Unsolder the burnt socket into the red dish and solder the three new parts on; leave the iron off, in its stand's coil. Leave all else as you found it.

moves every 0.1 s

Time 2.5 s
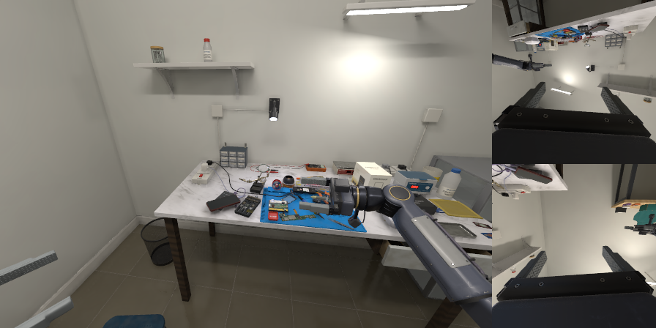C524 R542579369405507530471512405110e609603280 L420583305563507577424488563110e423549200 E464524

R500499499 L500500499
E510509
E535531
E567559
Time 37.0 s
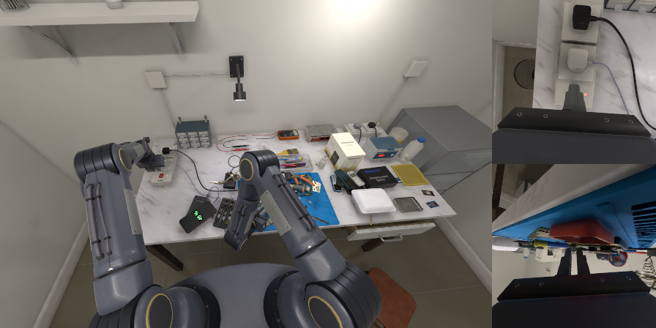C550 R522698353553544572416518551014e509601334 L388687401492594533599504511000e416585322 E494550

hold
hold
R500498499
R500495499500500500505
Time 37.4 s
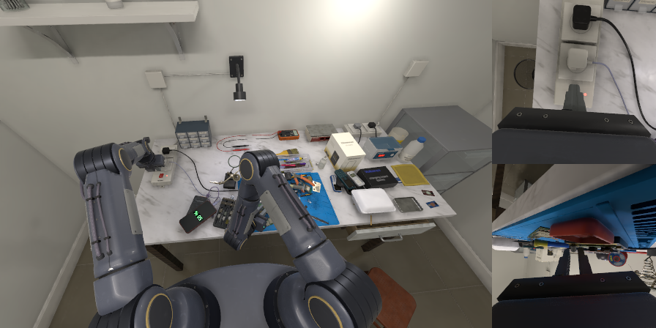C550 R521698352553544572416518551019e509601334 L388687401492594533599504511000e416585322 E494550

R501491499500501501500
R501487499500502501500
R501489499497508503500
R501494499494515506500
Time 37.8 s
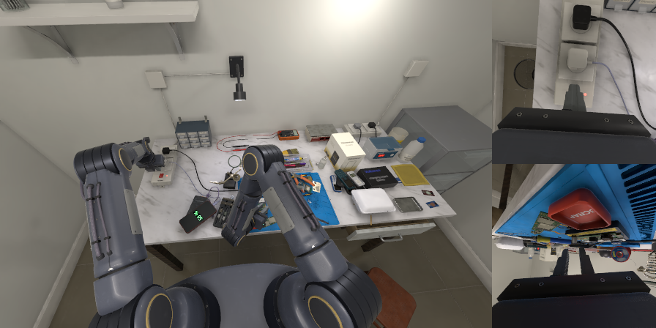C550 R522694352558548566420517557020e511596334 L388687401492594533599504511000e416585323 E494550

R502497500492521508500
R502499499492524509500
R501500499492524509500e528496509
R500500499492524510500
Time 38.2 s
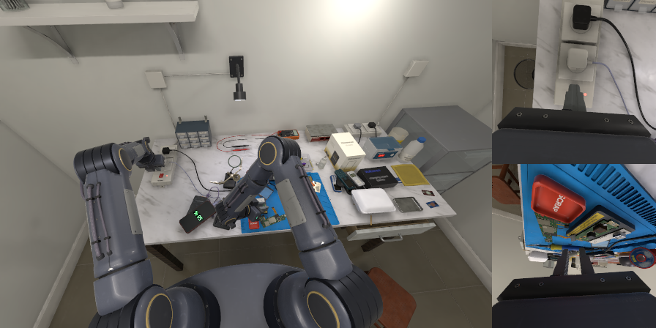C550 R522694352569562537442516580020e522591338 L388687401492594533599504511000e416585322 E494550

R501500498493524510500
R501500498494524511500
R500501498495524512500
R500500499496524512500e530503506
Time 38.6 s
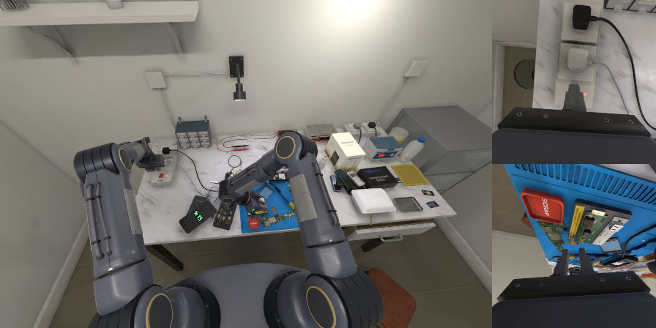C550 R521694352565576507471516594020e533591340 L388687401492594533599504511000e416585322 E494550

R500500499497524512500
R501501499498524512500
R500501499499524512500
R500501498500524513500
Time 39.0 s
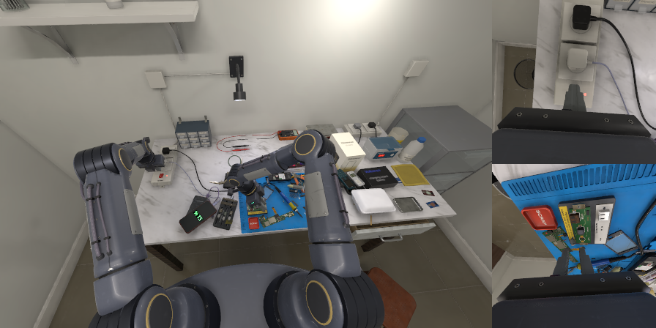C550 R521694352548586484503517599020e546591341 L388687401492594533599504511000e416585322 E494550

R500501499501523512500
R500501498502524512500
R500501499503524512500e534500496
R500501499504524512500
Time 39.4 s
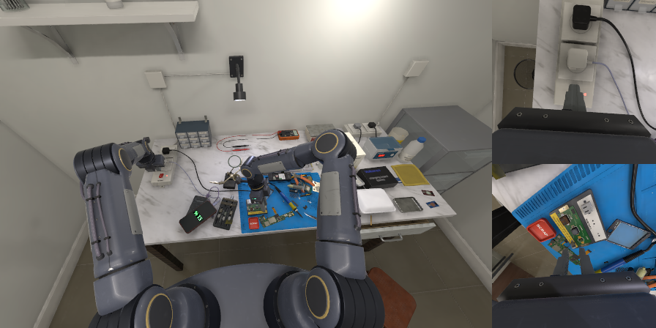C550 R521695351527593474531517594020e560590340 L388687401492594533599504511000e416585322 E494550

R500501499506524512500
R500500498507524511500
R500500499507524510500
R500501499507524510500
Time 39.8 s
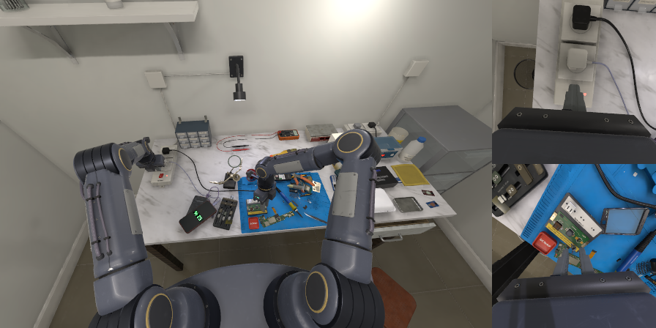C550 R520695351500598479563516576020e572587336 L388687401492594533599504511000e416585322 E494550

R500501499509524509500e520493490
R500500499510523508500
R499500499510523507500
R500501500511524506500
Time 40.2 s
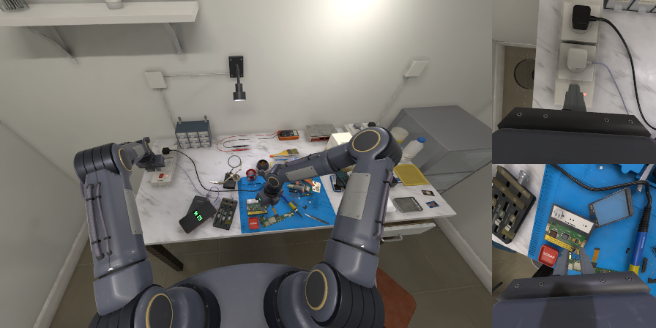C550 R520696351484599497584515552020e578581332 L388687401492594533599504511000e415585322 E494550

R500500500510522506500
R500500499508518505500
R500500499507515504500e464477498
R500499499506512503500
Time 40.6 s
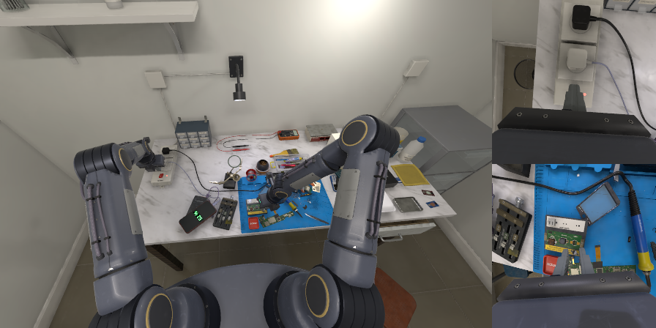C550 R520696352479597514594516531020e568571330 L388687401492594533599504511000e415585322 E494550

R500498498503507502500
R500499498
hold
hold
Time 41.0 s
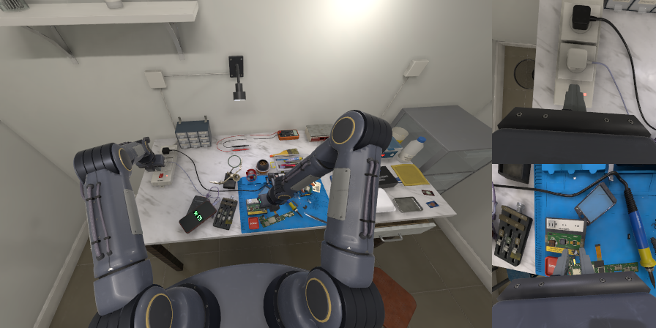C550 R520696351478596516595517527020e561567329 L388687401492594533599504511000e416585322 E494550

hold
hold
hold
R500501498
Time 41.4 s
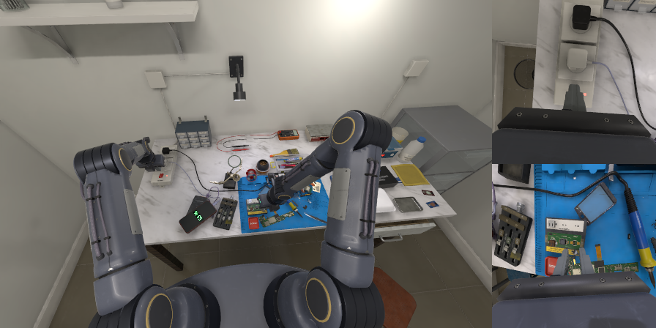C550 R520696351478596516595517527020e561567329 L388687401492594533599504511000e416585322 E494550

hold
hold
R500503498499501499500
R500505498499502498500
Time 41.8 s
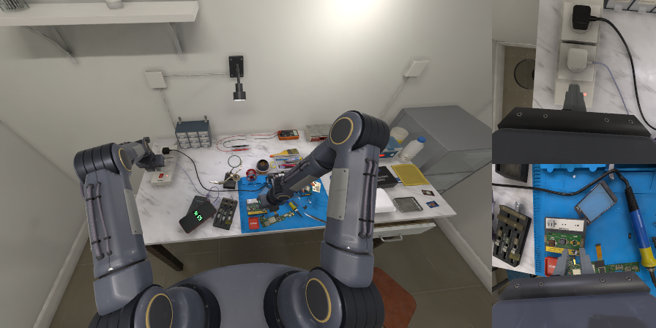C550 R520697351479597515595516526020e561568330 L388687401492594533599504511000e416585322 E494550

R500508498498502497500
R500508498498502497500
R500507498
R500504498500500499500
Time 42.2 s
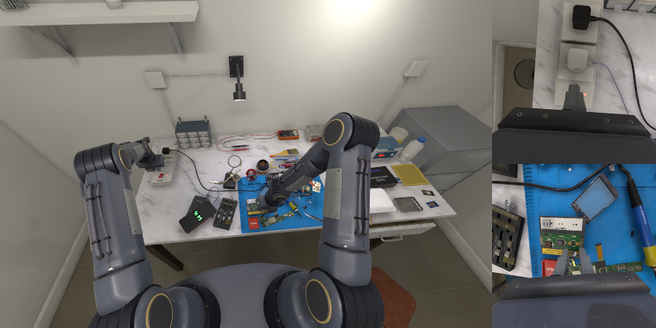C550 R520700351483598513596514524020e558570332 L388687401492594533599504511000e416585322 E494550

hold
hold
hold
R501500499500500500488
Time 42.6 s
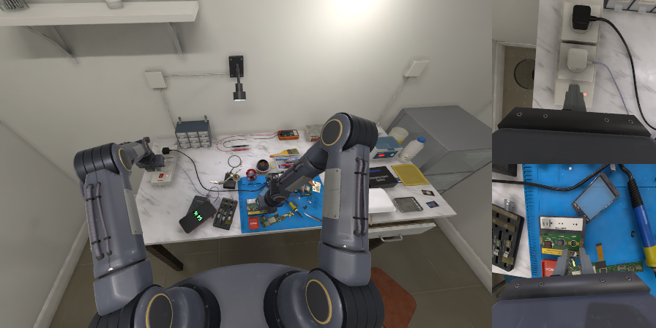C550 R520700351483598513596513524020e557570332 L388687401492594533599504511000e416585322 E494550

hold
hold
hold
hold
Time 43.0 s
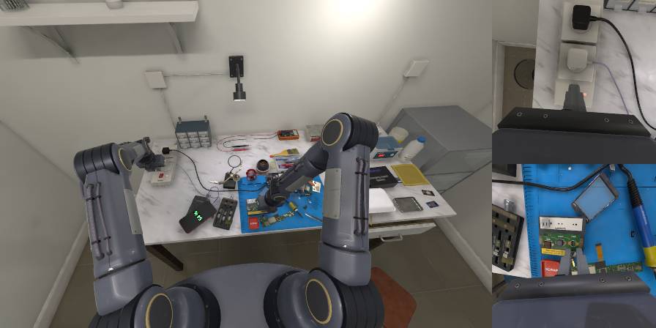C550 R520701351483598513596513524009e558571332 L388687401492594533599504511000e416585322 E494550

hold
R500500499500500500497
hold
hold
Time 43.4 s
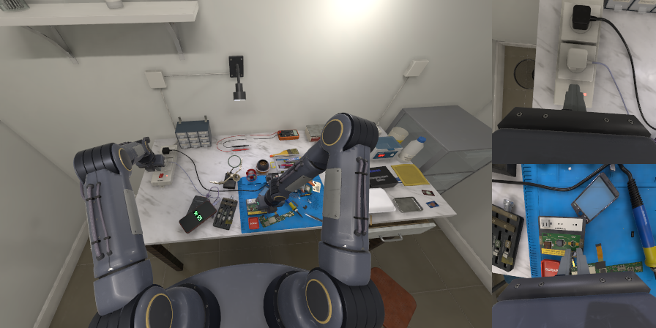C550 R520701351484598513596513524009e558571332 L388687401492594533599504511000e416585322 E494550

hold
R500497498
R500494498
R500490499
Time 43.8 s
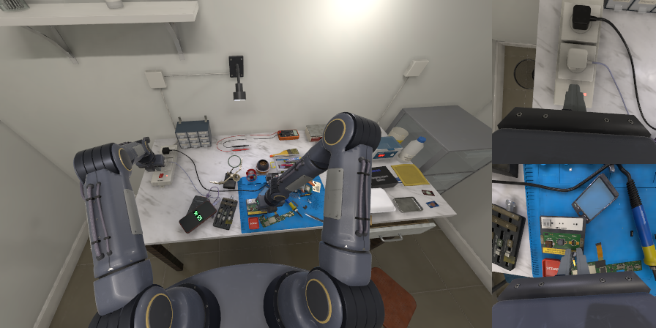C550 R520699351483598513596513524009e559570331 L388687401492594533599504511000e416585322 E494550

R500488500502499500500
R500491501505495500500e498492496
R499495502508492500500e504498499
R499498503510490500500
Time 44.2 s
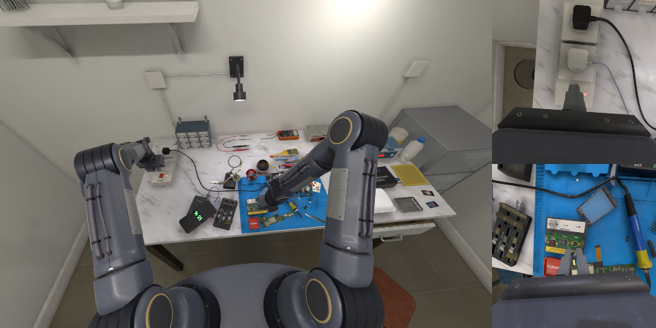C550 R520696352483597518594511531009e560568330 L388687401492594533599504511000e416585322 E494550

R499499504512488500500
R499499504513488500500
R498498505513488501500
R497499505513488501500
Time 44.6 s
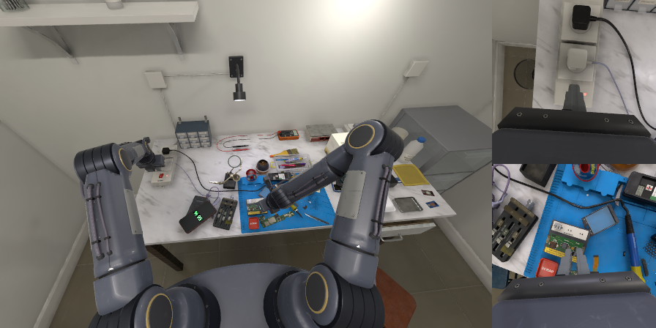C550 R519696354477591533586504550009e574575331 L388687401492594533599504511000e416585322 E494550

R498500504512489500500
R499503503509492500500
R499506502505495500500
R500508500
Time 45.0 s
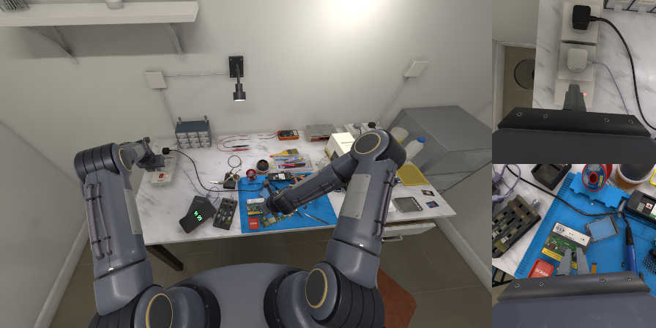C550 R518698356473587541581498559009e581583331 L388687401492594533599504511000e415585322 E494550

R500506499501499500500e500507503
R500503499
hold
hold
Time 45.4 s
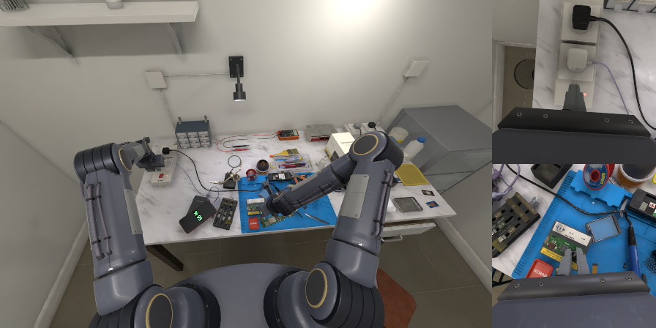C550 R518699355473587541580497559009e581585332 L388687401492594533599504511000e416585322 E494550

hold
hold
hold
hold
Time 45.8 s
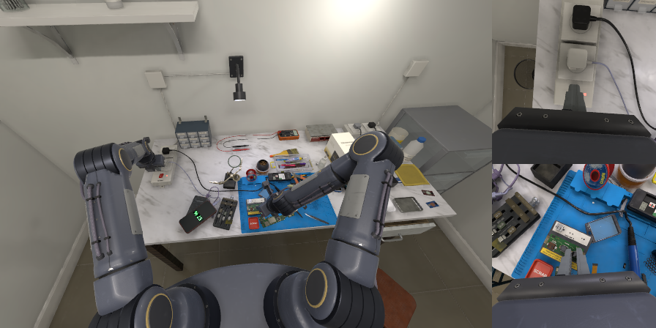C550 R518699355473587541581497559009e581585332 L388687401492594533599504511000e416585322 E494550

R501499500
hold
hold
hold
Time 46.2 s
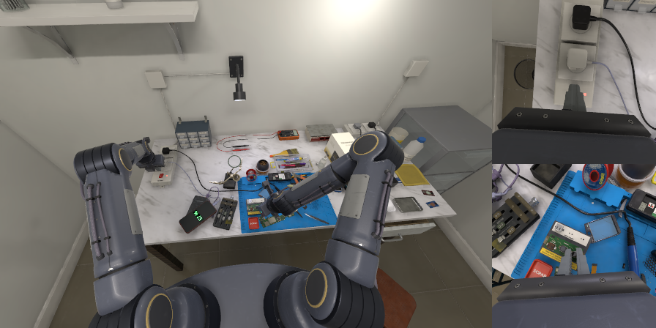C550 R518699356473587541581497559009e581585332 L388687401492594533599504511000e416585322 E494550

R500500500
R500502501e507507500
Re509510500
R501502500501500501500
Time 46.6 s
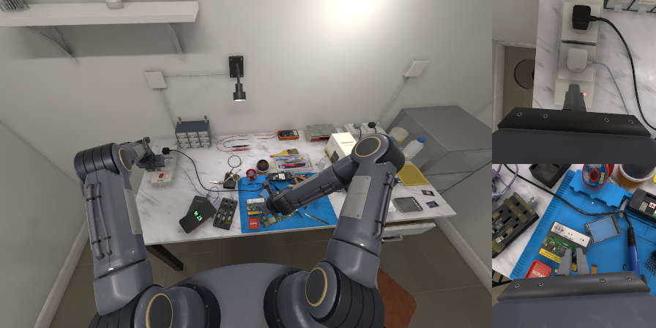C550 R518700356473587541581497559009e583587332 L388687401492594533599504511000e416585322 E494550

hold
hold
hold
hold
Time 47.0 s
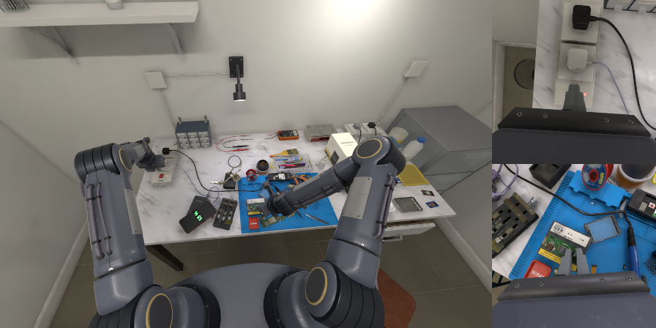C550 R518700356472587542580497559009e585589332 L388687401492594533599504511000e416585323 E494550

hold
R500499498
hold
hold
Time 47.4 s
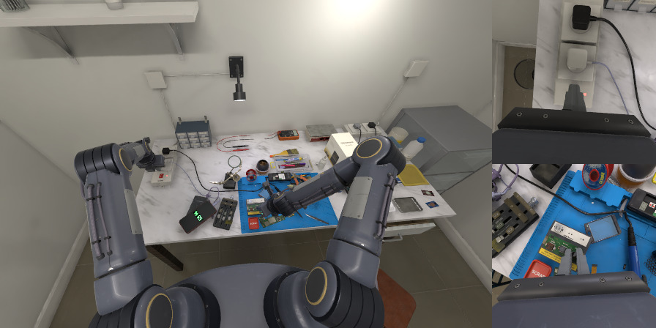C550 R518700356472587542580497559009e585589332 L388687401492594533599504511000e416585322 E494550

R500500499
R500501499
R500502499
hold
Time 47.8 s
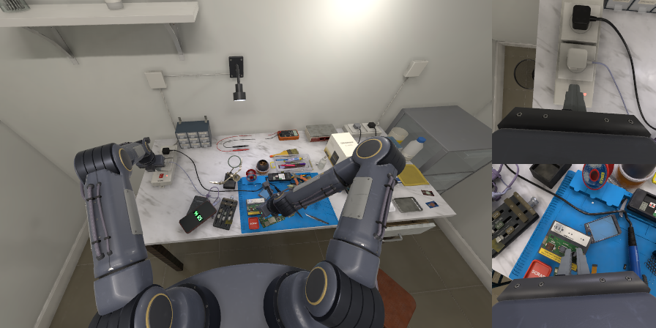C550 R518700356472586542580497559009e585589332 L388687401492594533599504511000e416585323 E494550

hold
hold
hold
hold
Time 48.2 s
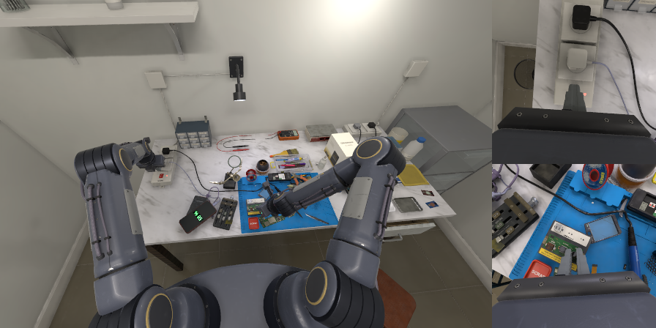C550 R518700356472586542580497559009e585589332 L388687401492594533599504511000e416585323 E494550

hold
hold
R500500499
R500499499
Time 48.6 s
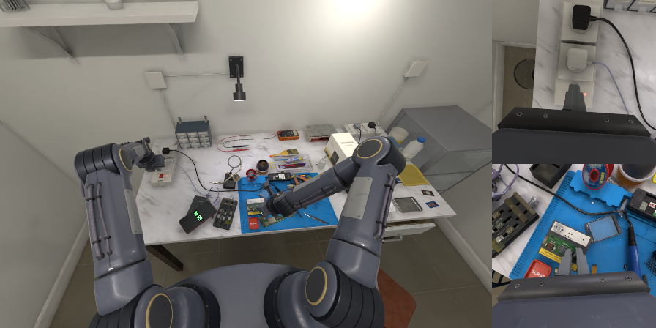C550 R518700356472587542581497559009e585589332 L388687401492594533599504511000e416585323 E494550

R500499498499505500500
R501498498500510500500
R501499499500509500500
R501501500500505500500
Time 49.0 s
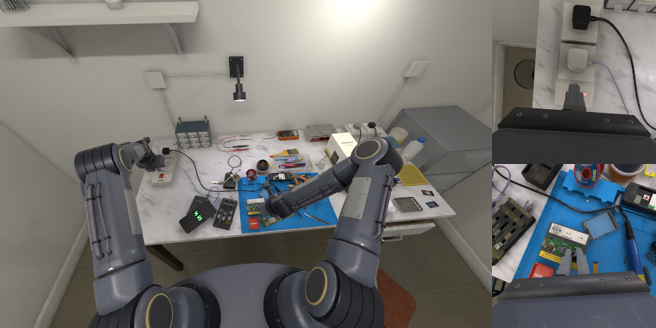C550 R519700356477587544586498550009e584590332 L388687401492594533599504511000e416585322 E494550

R500502499
R500501499
hold
R500500499
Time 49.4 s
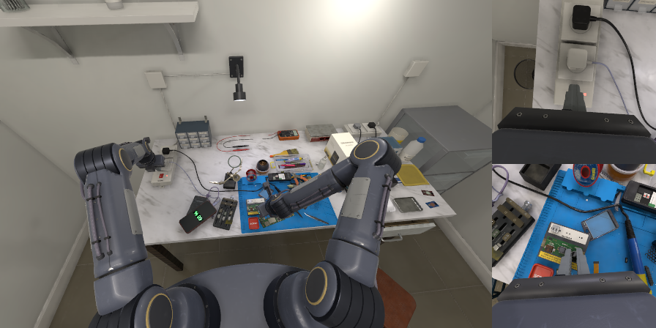C550 R518700356477587544587498550009e584591333 L388687401492594533599504511000e416585322 E494550

hold
hold
hold
hold
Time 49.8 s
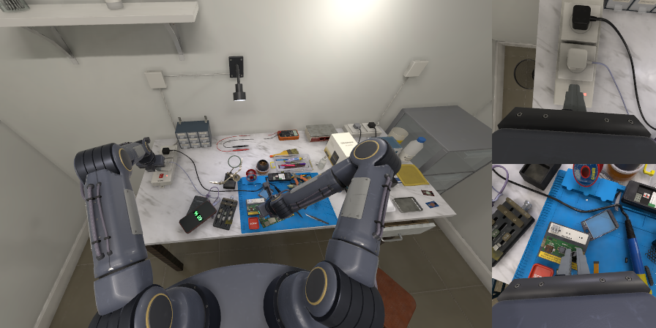C550 R518701356477587544587498550009e584591333 L388687401492594533599504511000e415585322 E494550

hold
R500500499500500500506 L506498495500502500524
L513498489501506500500
R500498499 L522497482502511500500
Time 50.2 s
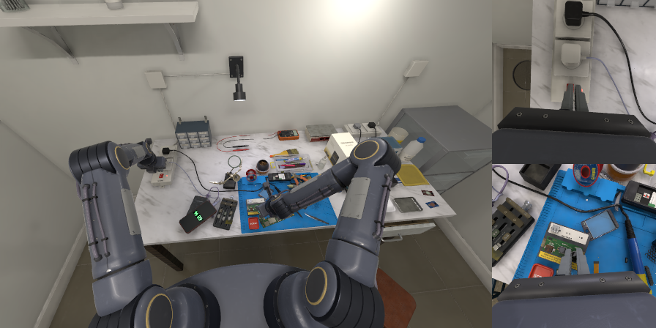C550 R518701356477587544587498550012e584591333 L392687398494594535600504505010e415583321 E494550

R500494499 L530497474502514499500
R501489500 L537496470502516499500
R503487500498500499521 L539496468501518499500
R508491501493500496500e479467496 L540496468501519499500
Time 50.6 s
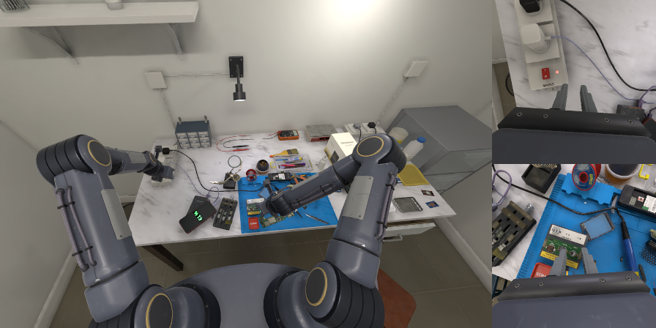C550 R519697356478588542587498550035e583587332 L407686386504593537598503480024e413572315 E494550

R512495503489499493500 L539496468502518499500
R513497504488499493500 L532497472502515499500
R512497504489499494500 L527497477501513499500
R511497503491499495500e462475496 L524497481501511499500
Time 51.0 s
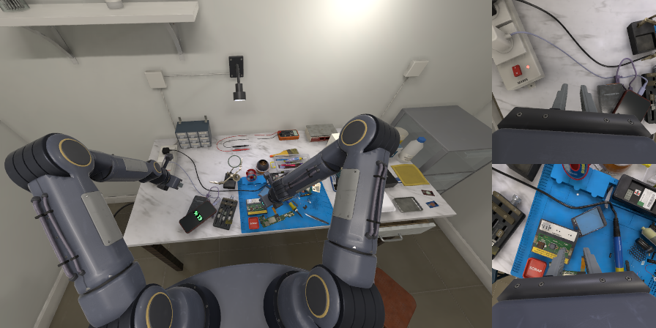C550 R525695358486595527586498552036e568570330 L421684375514592537591503459024e409566308 E494550

R510496505492500495500e474485497 L523498481501510499500
R510497505492500494500e489495499 L524498480501510499500
R510498503491499494500e505504502 L524498481501511500500
R512499501489499495500e517511503 L526498482501512500500
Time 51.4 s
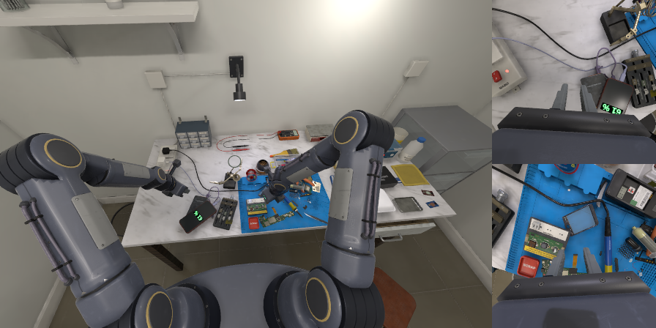C550 R529694360494598516585497552036e563567329 L430684368519591537585504447024e408564305 E494550

R514498503487499493500e521516505 L533500479501515499500
R516498504485499492500e516519507 L539502478501517498500
R517497505484499491500e508518509 L542503480501518498500
R517496505485499491500e501518510 L542506483501518499500
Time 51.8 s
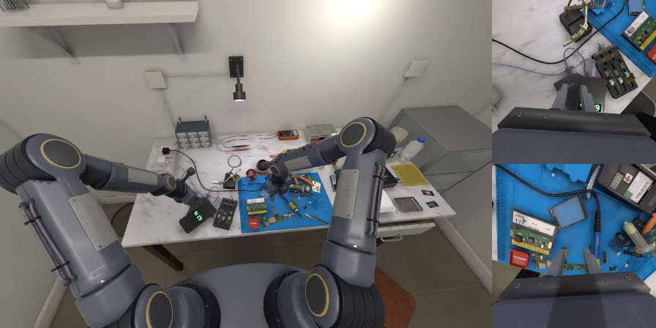C550 R536693363506599492584499554036e569574332 L448685359530590531567503426024e408564306 E494550

R518496505485498490500 L543508486501518498500
R518496505485498490500 L545509489501518498500
R518495506485499490500 L544510491501518498500
R517496506485499490500 L545511492501518498500
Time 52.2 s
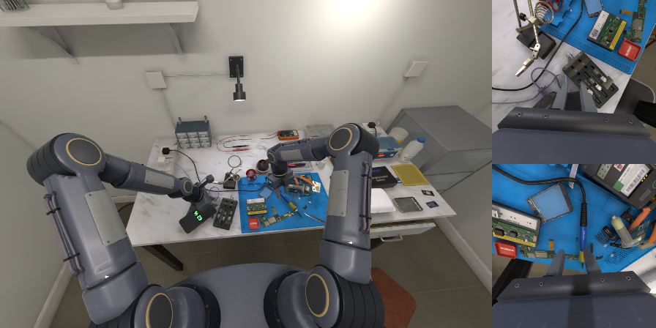C550 R544691366521593470583499556036e566582336 L467689354540589523545503411024e412570312 E494550

R515498505486499492500 L543511493501518498500
R512501504490499493500 L542510493501518498500
R508506502494499496500 L542510492501517498500
R503509499 L538509493501515498500
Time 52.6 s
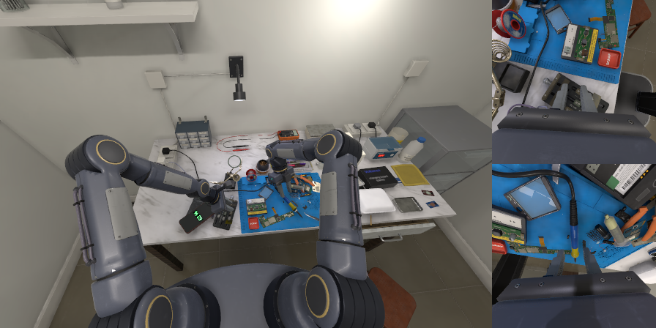C550 R548693367528587459582501557036e562590340 L485694351547587513520503402024e418578320 E494550

L528506494500511498500
R500501499 L516503497500507499500
L506501498
hold
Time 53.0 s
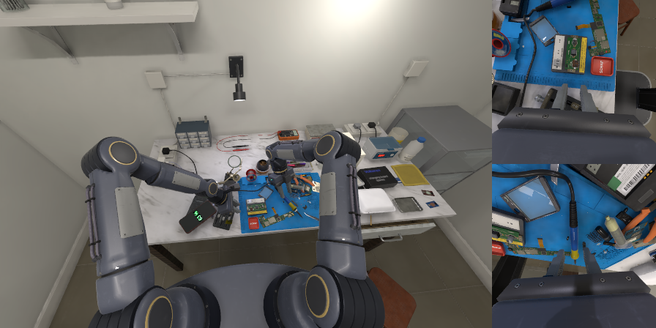C550 R548694367528587459582501557036e561591340 L491696350549587508511503401024e421582323 E494550

hold
hold
hold
hold
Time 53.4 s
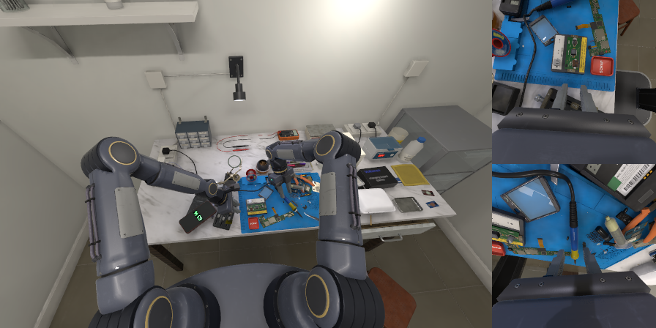C550 R548694367528587459582500557036e561591340 L491696350549587508512503401024e421582323 E494550

hold
hold
L499500500
hold
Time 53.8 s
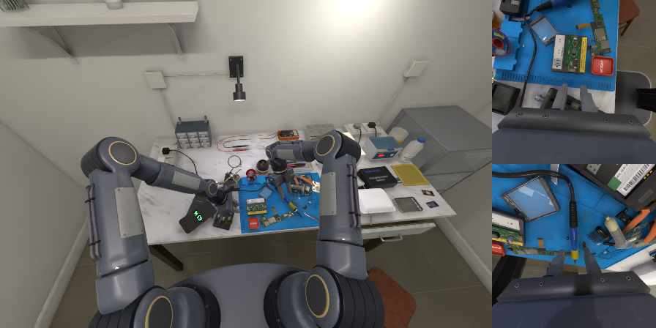C550 R548694367528587459582500557036e561591340 L491696350549587509512503401024e421582323 E494550

hold
R501502497500501500500
R503507495
R506513492500502500500
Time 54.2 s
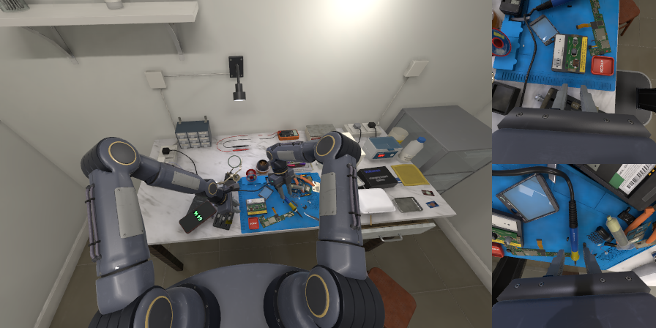C550 R548696366528587459583501556036e562592340 L491696350549587509512503401024e421582323 E494550

R507517490500504499500
R507516490
R505512492
R503508495
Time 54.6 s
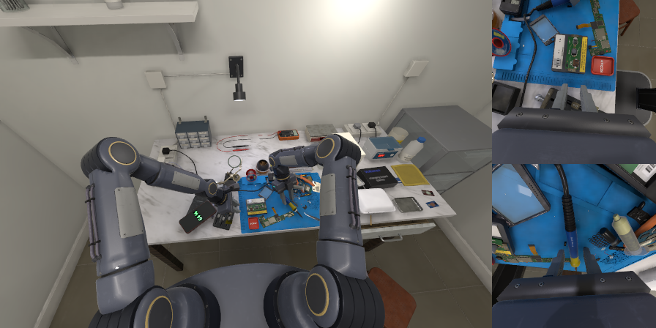C550 R551703362527586458584500553036e563595341 L491696350549587509512503401024e421582323 E494550

R501505497
R501502498
hold
hold
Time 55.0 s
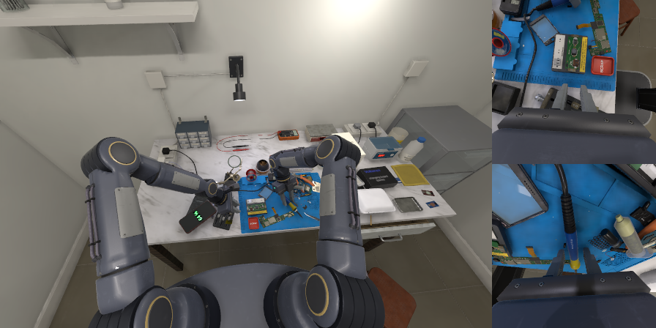C550 R552704362527586458584500553036e563596341 L491696350549587509512503401024e421582323 E494550

R499499499501501500464
hold
R500499499500500501500
hold
